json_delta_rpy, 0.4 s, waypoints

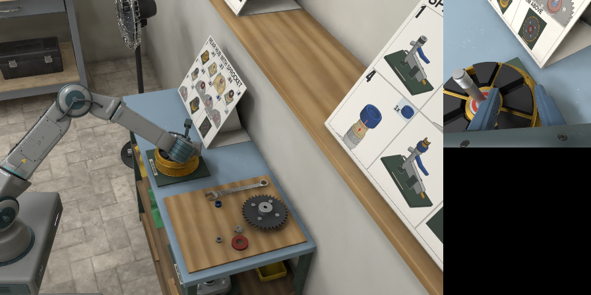R 607 393 927, 10 78 -62, 99 -12 0, 43. Base. Camera 639 -905 2067, 5 75 -66, 100 -3 4

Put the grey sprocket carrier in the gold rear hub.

{"arm": {"position": {"x": 14.7, "y": -50.1, "z": 37.2}, "rotation": {"roll": 0.2, "pitch": -0.2, "yaw": -4.9}}}
